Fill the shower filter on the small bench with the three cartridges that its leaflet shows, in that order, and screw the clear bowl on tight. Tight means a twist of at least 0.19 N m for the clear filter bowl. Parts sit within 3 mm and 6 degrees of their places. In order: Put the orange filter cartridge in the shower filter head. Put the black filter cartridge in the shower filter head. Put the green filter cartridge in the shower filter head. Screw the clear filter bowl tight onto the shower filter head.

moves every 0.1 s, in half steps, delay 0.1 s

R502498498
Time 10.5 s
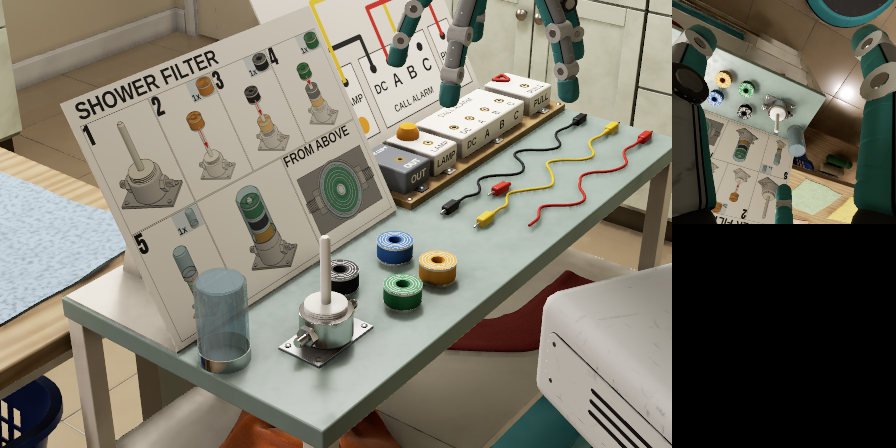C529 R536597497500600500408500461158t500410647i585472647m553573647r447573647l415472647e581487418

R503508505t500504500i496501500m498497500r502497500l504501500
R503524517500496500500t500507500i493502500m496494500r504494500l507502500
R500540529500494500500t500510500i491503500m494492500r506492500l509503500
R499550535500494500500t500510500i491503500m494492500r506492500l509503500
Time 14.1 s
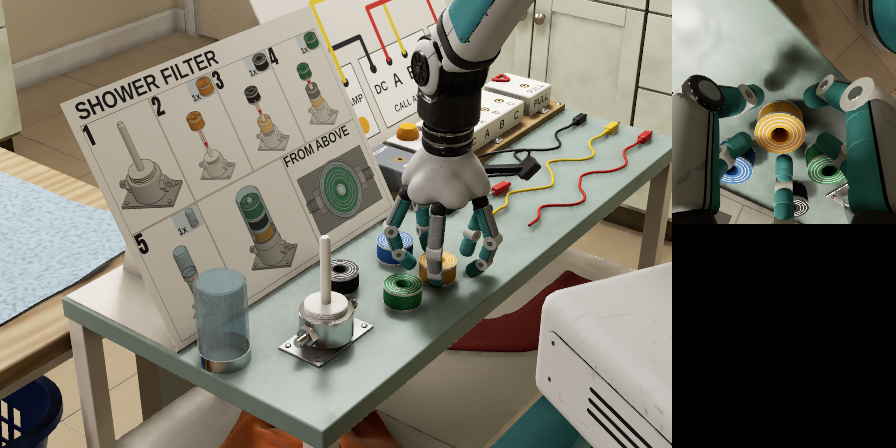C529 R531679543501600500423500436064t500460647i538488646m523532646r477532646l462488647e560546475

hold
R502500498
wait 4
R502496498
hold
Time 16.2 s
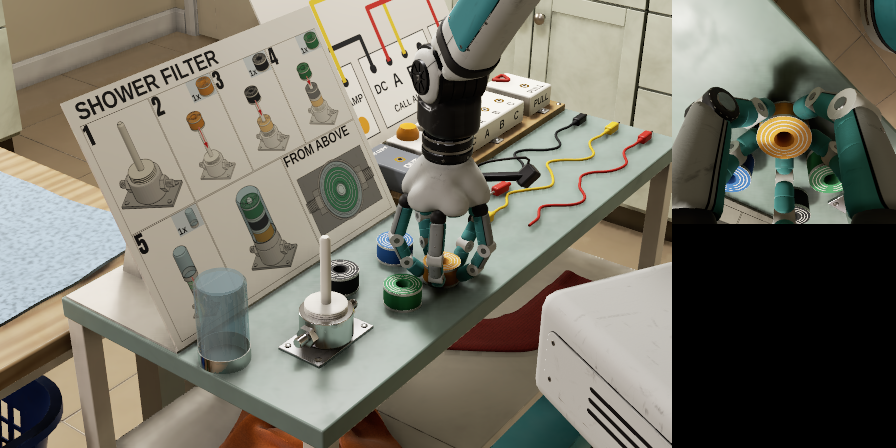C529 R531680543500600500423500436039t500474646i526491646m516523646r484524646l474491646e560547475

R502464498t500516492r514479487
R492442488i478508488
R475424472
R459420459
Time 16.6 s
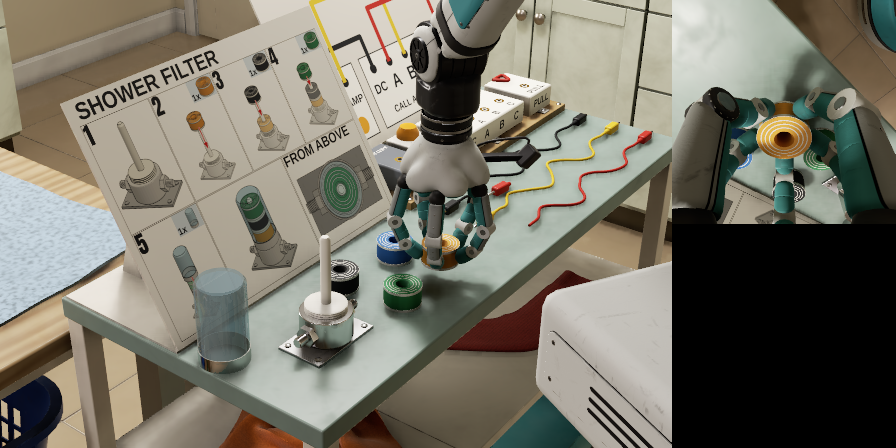C529 R530671541500600500423500437039t500474646i526491646m516523646r484524646l474491646e560541473

R449426451
R444432446
R440436443
R441440441
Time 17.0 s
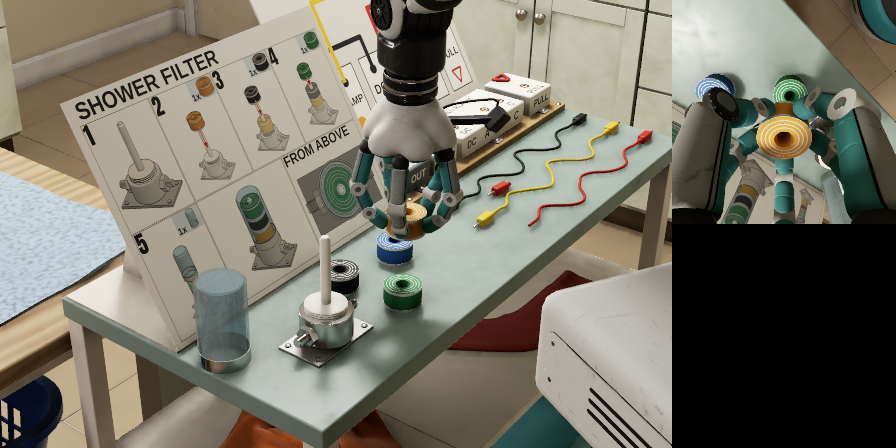C529 R518655531500600501423501436039t500474646i526491646m516523646r484524646l474491646e556527464

R441442441
R440446443498500502500
R440452443
R449470451
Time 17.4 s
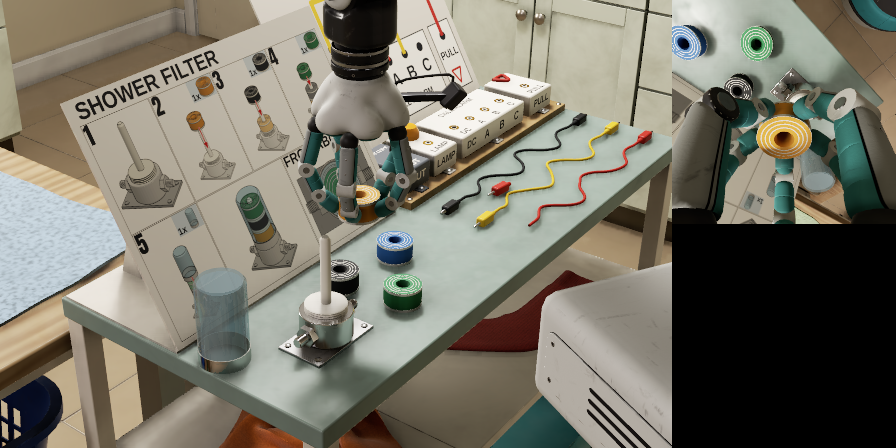C529 R504644518500600500423500437039t500474646i526491646m516523646r484523646l474491646e552518454

R463494462
R480504478
Rl522509487
hold
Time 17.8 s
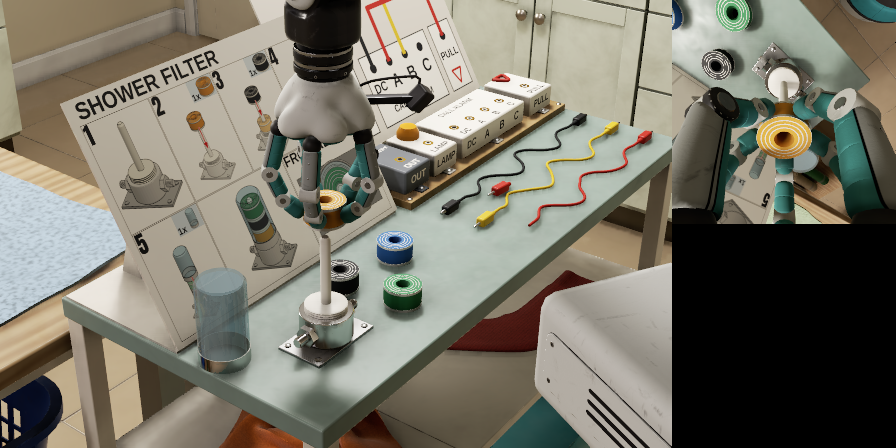C529 R496642511500600500423500436039t500474646i526491646m516523646r484524646l474491646e548516450

hold
R502500498
R502510498
R502520500
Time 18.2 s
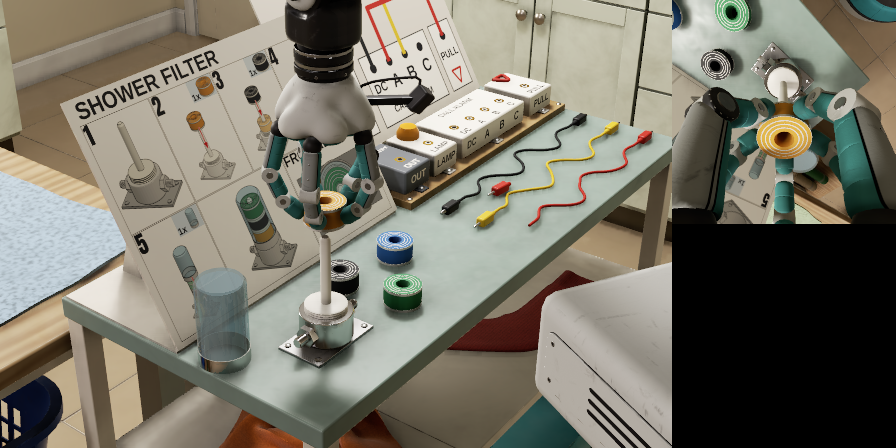C529 R496643511500600500423500436039t500474646i526491646m516523646r484524646l474491646e548516450

R502524500
R502522498
R502524498
R502530498
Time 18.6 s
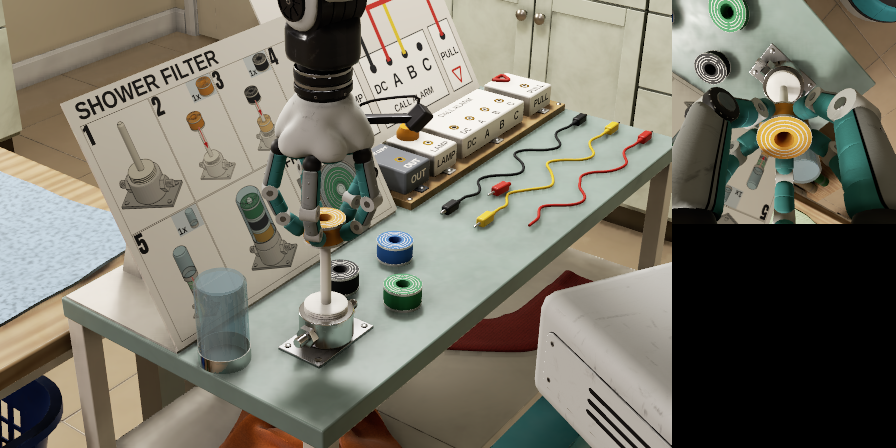C529 R496648511500600500423500436039t500474646i526491646m516523646r484524646l474491646e547519451

R504546499
R502558498
R502560498i478509488m486479487r514478486l523510487
R502556498
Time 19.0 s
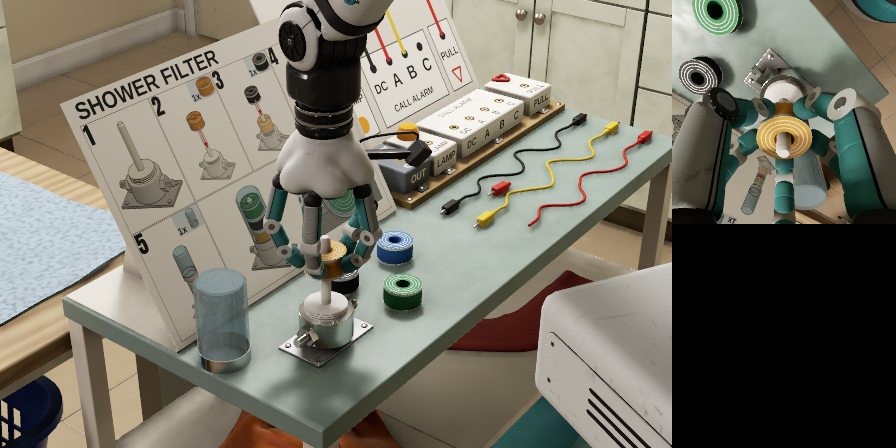C529 R496661511500600499423500436039t500474646i526492646m516523646r484523646l474491646e544527455

R502542498
R502526498t500513494i483507492m490484491r511483491l517508491
R502510498t500504498i494502497m496494497r504494497l506503497
Rt500499500i501500500m500501500r499500500l499500500
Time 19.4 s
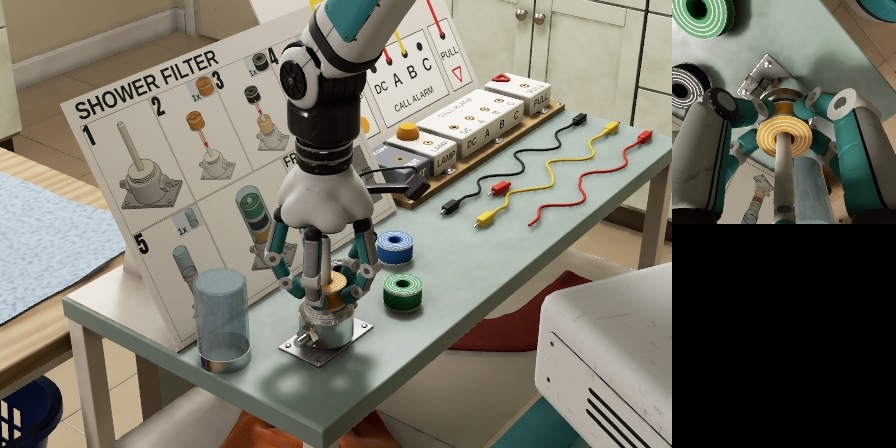C529 R496668511500600499423500436040t500474646i526492646m516523646r484524646l474491646e542531457

R502498498
Rm500501500r500501500
Rt500499500i500500499l500500499
Rt500497500i502499500m502502500r499502500l498499500
Rt500492500i507498500m505505500r496505500l494498500
Rt500491500i509497500m505506500r495506500l491497500
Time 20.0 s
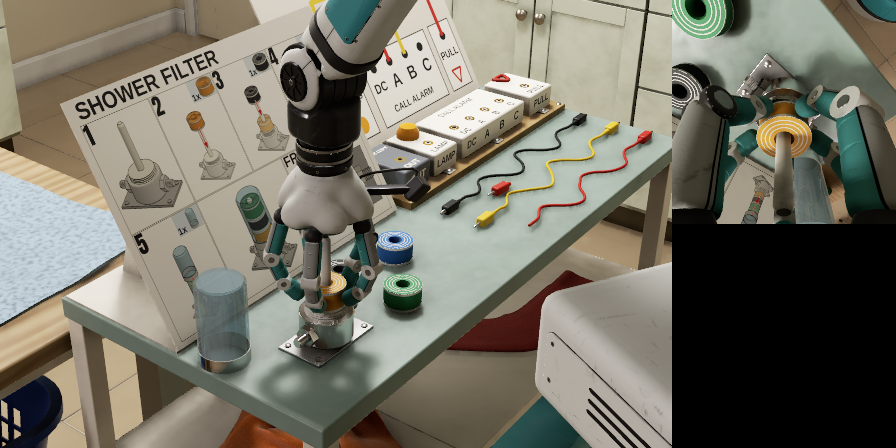C529 R496668511500600500423500436046t500470647i529490646m518526646r482526647l471490646e542531457

Rt500494500i506498500m503504500r496504500l494498500
Rr498501500
hold
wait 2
R504478499
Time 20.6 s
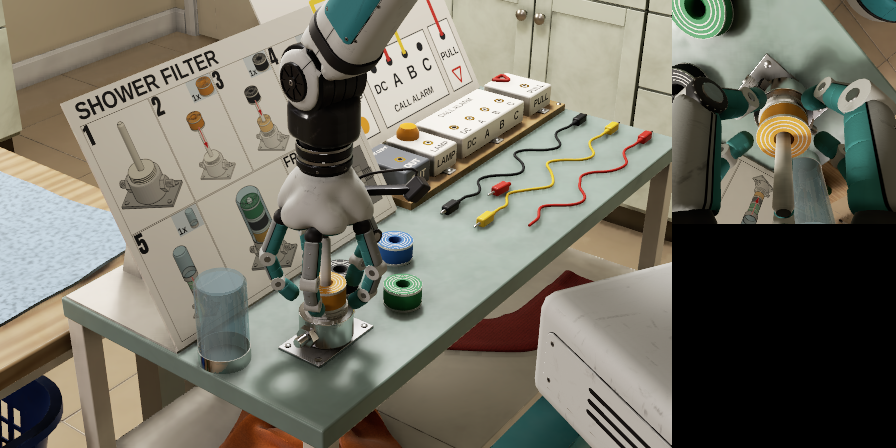C529 R496668511500600500423500436059t500463647i536488646m522530647r478531647l464488646e542531457

R504456499
R502428500
R502412500
R504408509500504500500
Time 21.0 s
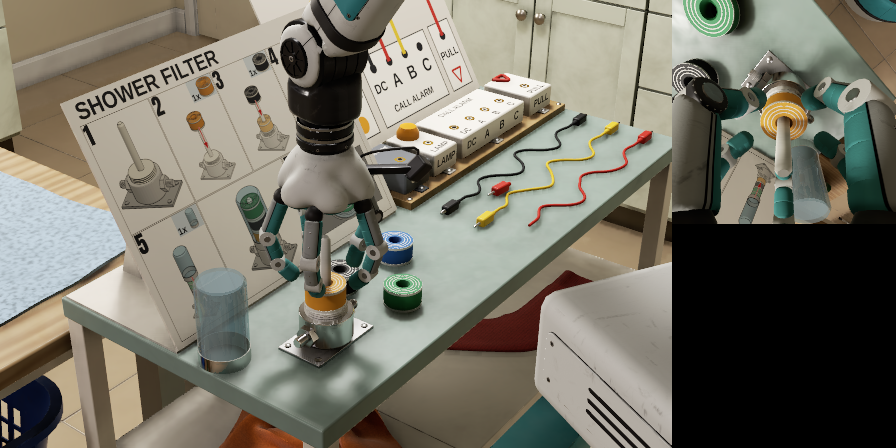C529 R496659511500600500423500436059t500463647i536488646m522530647r478530647l464488646e544526455

R505418524500512500500
R509454547500522500500
R511494566500530500500
R512522572498534500500
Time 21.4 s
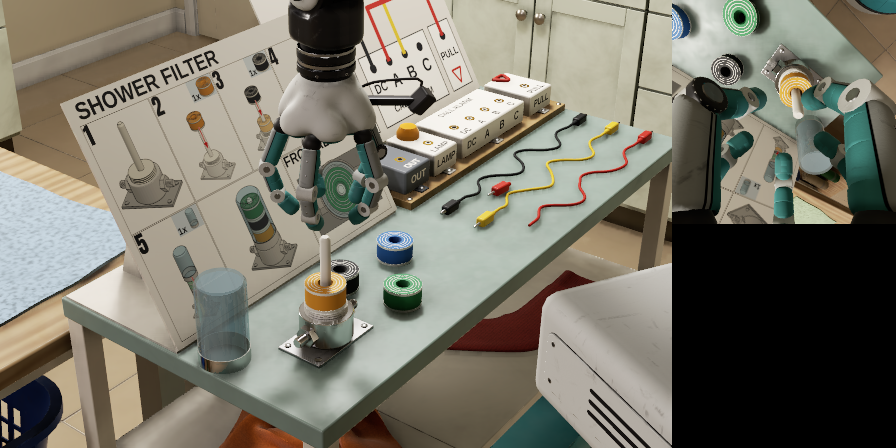C529 R498643519500600500416500446059t500463647i536488646m522530647r478530647l464488646e548522455

R512536572500534500500
R511552564502530500500
R510566553502526500500
R507576536500518500500
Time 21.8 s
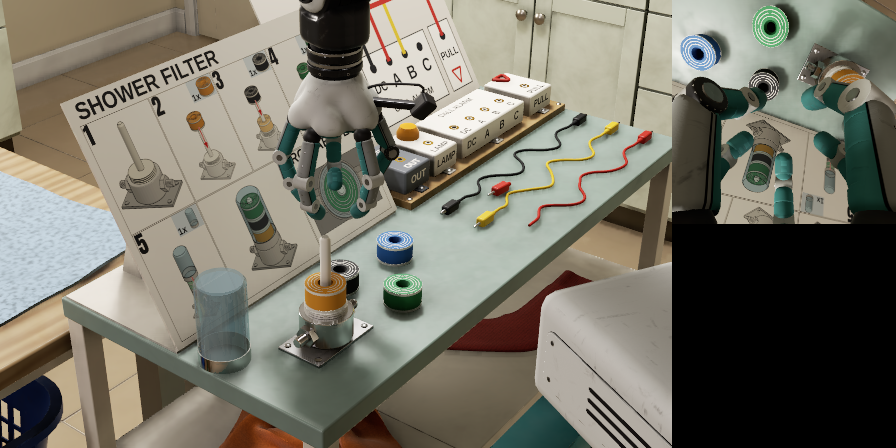C529 R499651532500600499406500466059t500463647i536488646m522530647r478530647l464488646e548532462

R506578522502510500500
R504564511502506500500
R503546505
R502524498
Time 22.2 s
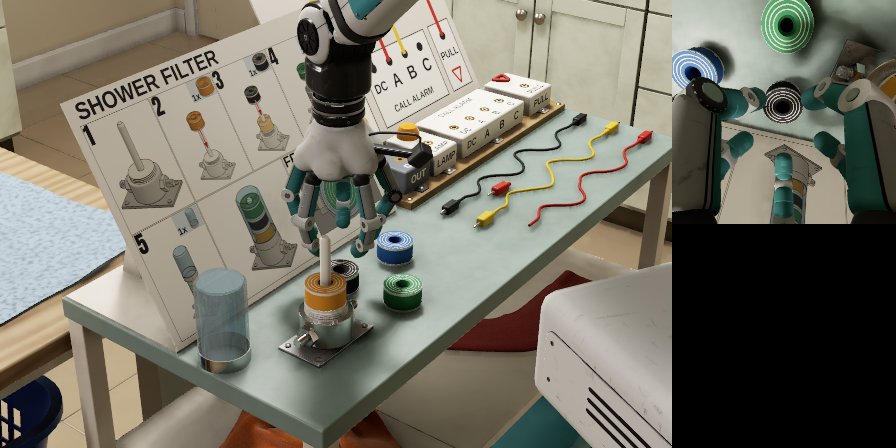C529 R500669539501600499403500476059t500463647i536488646m522530647r478530647l464488646e546549469

hold
hold
hold
R504516499
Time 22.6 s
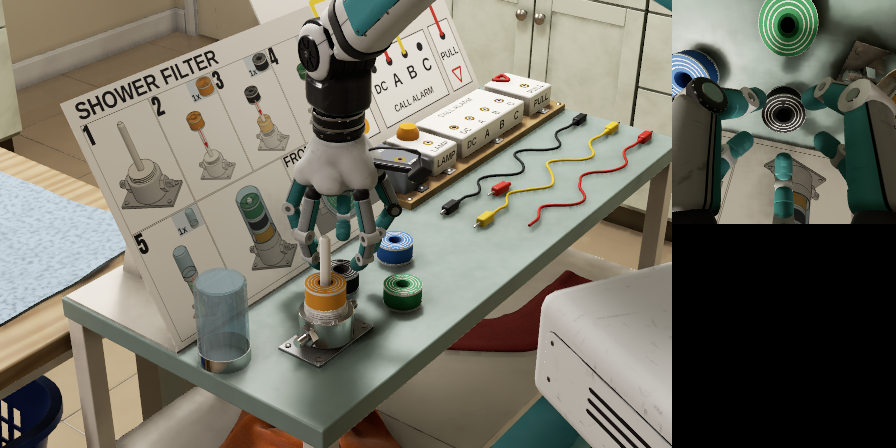C529 R500671538500600500403500476059t500463647i536488646m522530647r478530647l464488646e546549469

R504534499
R504542499
R502534500
R502520498
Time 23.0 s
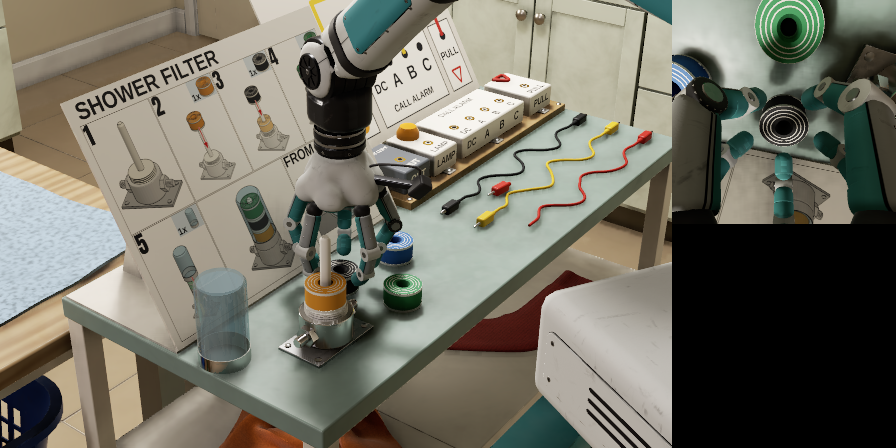C529 R500677539500600500403500476059t500463647i536488646m522530647r478530647l464488646e545554470

hold
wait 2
R502498498
Rt500504500i498501500m498497500r503497500l503501500
Rt500507500i494502500m496494500r505494500l506502500
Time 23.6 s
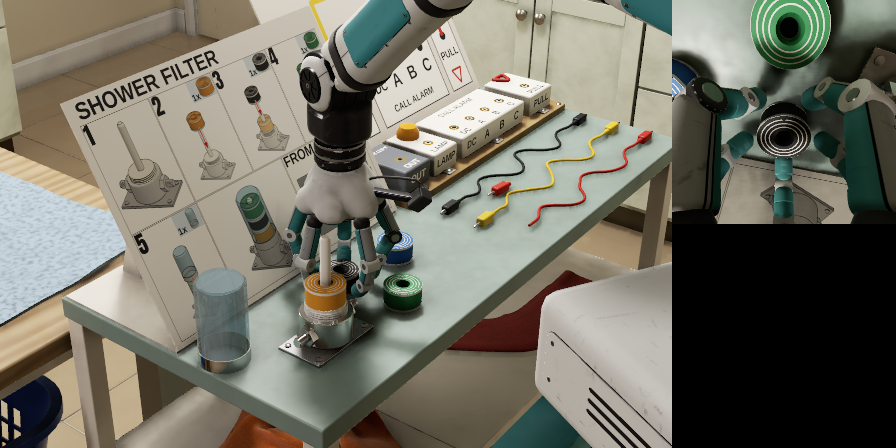C529 R500680538500600500403500476059t500463647i536488646m522530647r478530647l464488646e545556470

Rt500510500i491503500m494492500r506492500l509503500
Rt500505500i490503500m497496500r503495500l509503500
Rt500505500i496501500m497496500r503495500l504502500
Rt500501500m499499500r501499499l500501500
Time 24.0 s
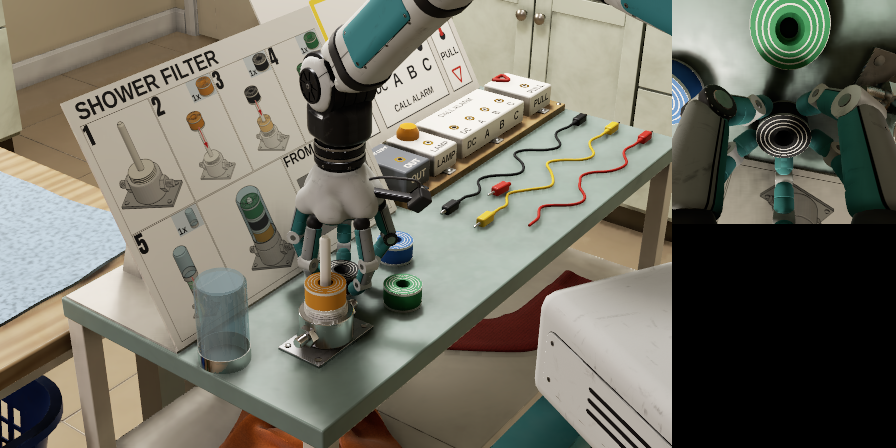C529 R500680538500600500403500476044t500471647i528491646m517524647r482524647l471490647e545556470

Rt500510496i489504495m492489494r508489494l512504494
Rt500518491i478507488m485479487r515479487l523507487
R502486498t500522489i473509484m482475483r518475483l528509484
R502464498t500521489
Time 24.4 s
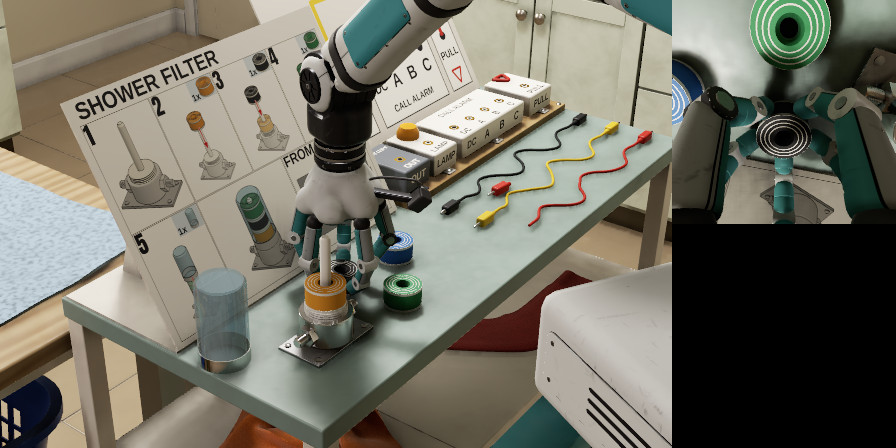C529 R500680538500600500403500476040t500473646i526492646m517523646r483523646l473491646e545556470

R503438496t500521488i474509484m482476483r518475482l528509483
R502414492m481478484l529507484
R500400482t500520489i475508485m478482484r520477483l529505484
R498398469t500520489i475509485m476482483r521476482l530504483
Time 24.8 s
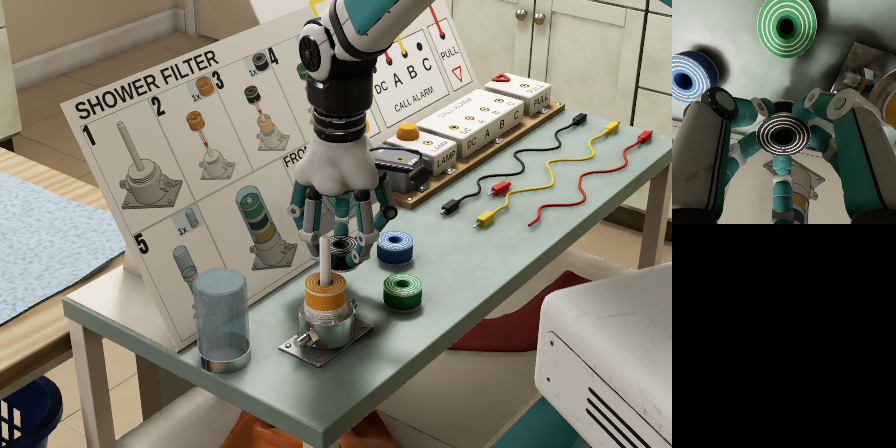C529 R500668538500600500403500476038t500474646i524492645m519519646r482522646l473494646e546546468

R497404454t500521489i474509484m475481482r522475481l531504482
R494416438
R493430423l532505482
R491444414m475481482r523476481
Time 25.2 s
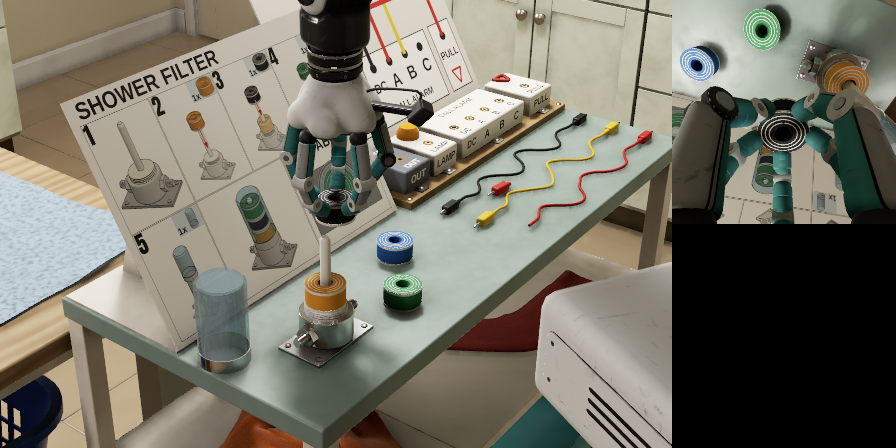C529 R499648528500600500403500476038t500474646i524492645m518520646r482522646l473492646e548527459

R491468423l531504482
R495498444m475482482
R498512469
R500508490
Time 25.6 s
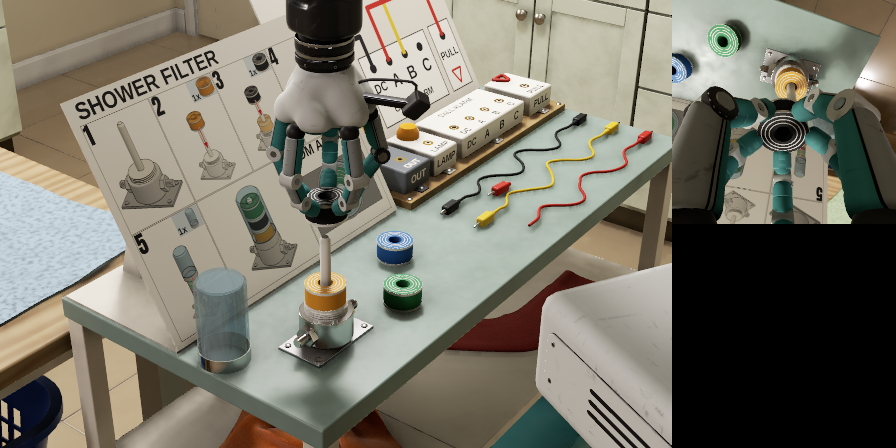C529 R497641512500600500403500476039t500474646i524492645m518520646r482522646l473492646e549516450

Ri475508485m474482482r524477481l531503482
hold
hold
R505506497t500520489m473483482
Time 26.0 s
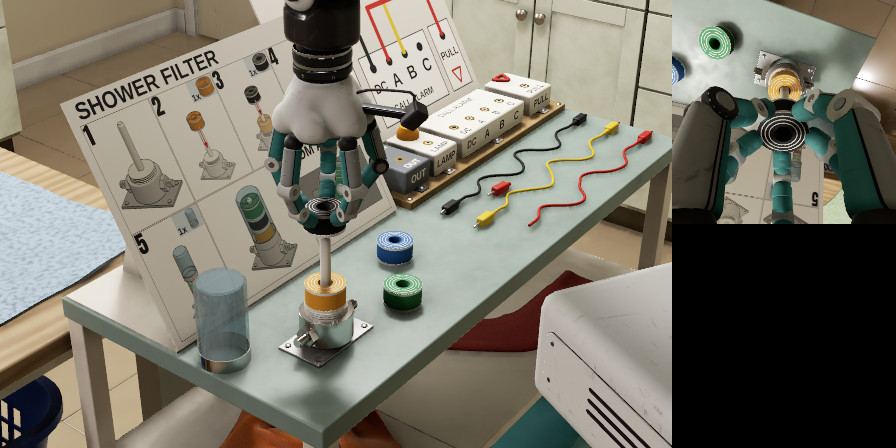C529 R496642511500600500403500476039t500474646i524492645m517520646r482522646l473492646e548516450

R503514496
R503518496
R502518498
R504528499t500521489m473483482r526478481l532503482
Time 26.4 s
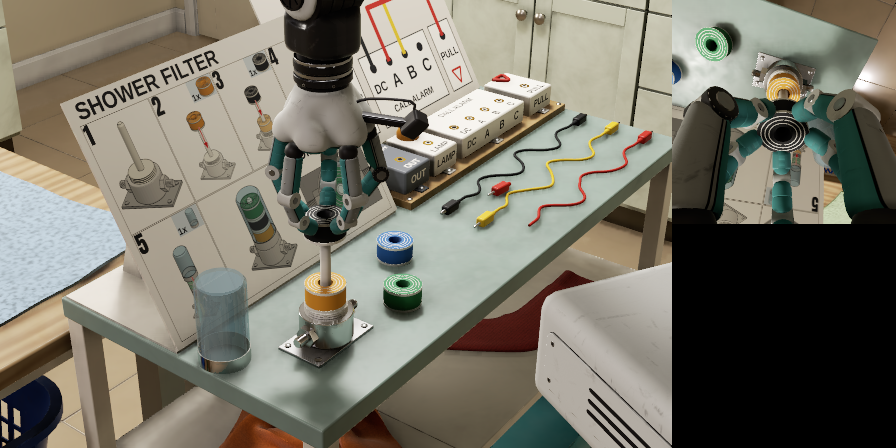C529 R496645511500600500403500476039t500474646i524492645m516521646r481522646l473492646e547518450

R502538498
R502546498
R502546498
R504536499t500520489i476506486m472484482r527478480
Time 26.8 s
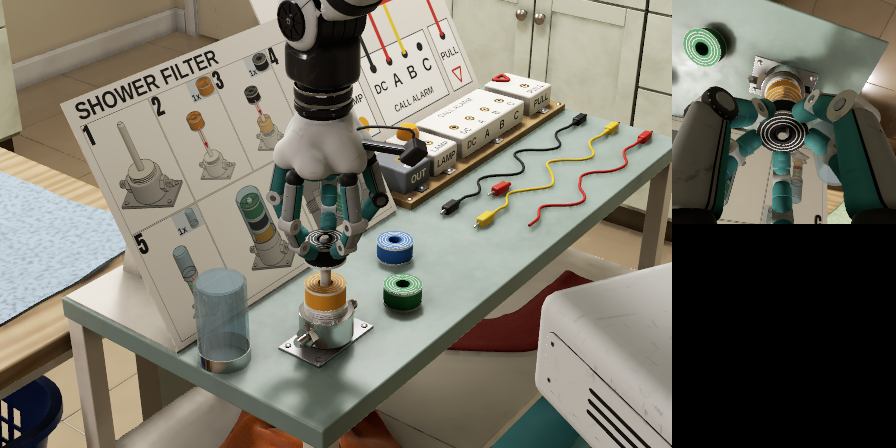C529 R496654511501600500403500476039t500474646i524493645m516521646r481522647l473491646e545522453

R502522498t500515493i481505491m480484487r518481487l524504488
R502508498t500505498i493502498m493495497r508494497l509501497
Rt500499500i501500500m500500501r501500500l501500500
Rm500501500r500501500l500500499
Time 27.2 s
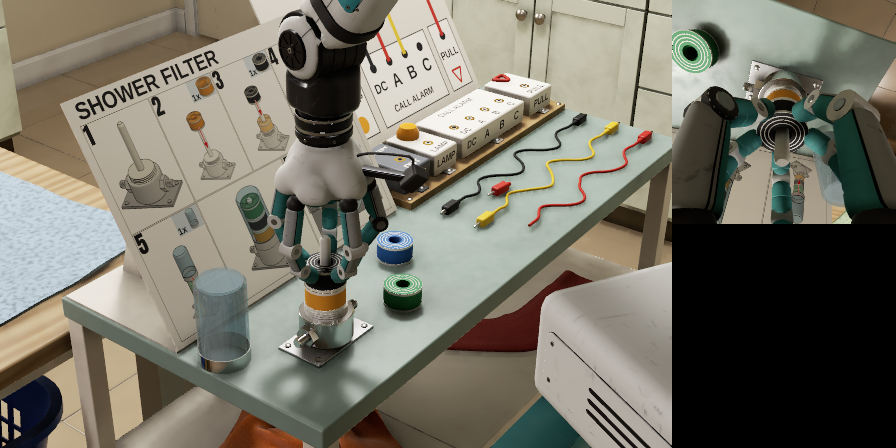C529 R497659511500600500403500476040t500473646i524492646m517521646r480522647l471491646e544526455

Rl500500499
Rt500500499i500500499m500501499r500501499
Rt500498500i502499500m501503500r499502500l498499500
Rt500492500i508497500m504507500r498506500l494497500
Rt500491501i509497501m504508500r498507500l492496501
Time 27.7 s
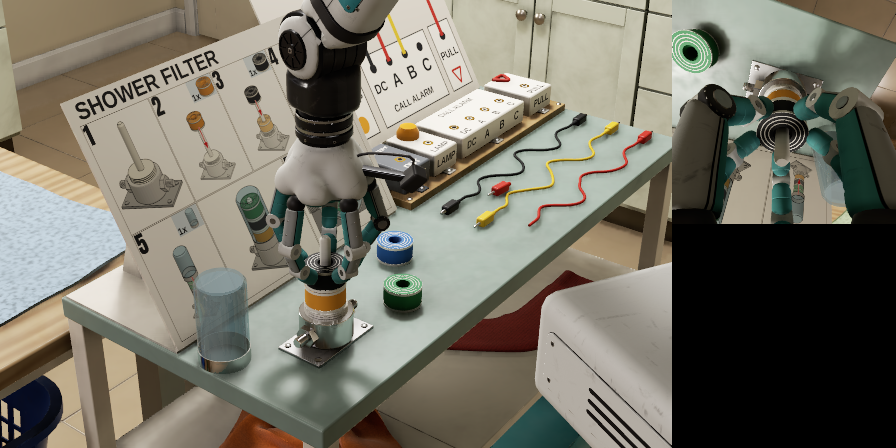C529 R497659511500600500403500476045t500471646i526492645m518523646r479524647l470491646e544526455

Rm503506500r499505499l495498500
Rm501503500l499499500
Rr501501500l501500500
hold
